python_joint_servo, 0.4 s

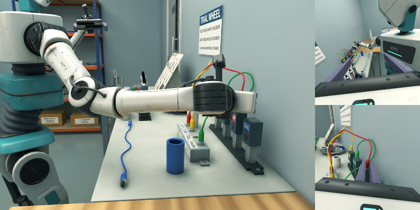R joints -9 58 60 48 -70 84 -81, 388 -724 153, 94 27 -22, 27 -96 0, 13. L joints 62 30 -23 100 -47 90 -40, 349 47 395, -41 -88 -22, -90 43 -5, 128. Torso joints 389. Camera -242 -1059 306, 66 71 -23, 73 -68 0
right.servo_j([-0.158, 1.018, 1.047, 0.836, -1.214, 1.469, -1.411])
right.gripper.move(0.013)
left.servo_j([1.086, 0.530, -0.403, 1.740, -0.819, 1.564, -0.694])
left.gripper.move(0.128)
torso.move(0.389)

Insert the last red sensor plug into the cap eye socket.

right.servo_j([-0.164, 1.014, 1.052, 0.851, -1.215, 1.466, -1.399])
right.gripper.move(0.030)
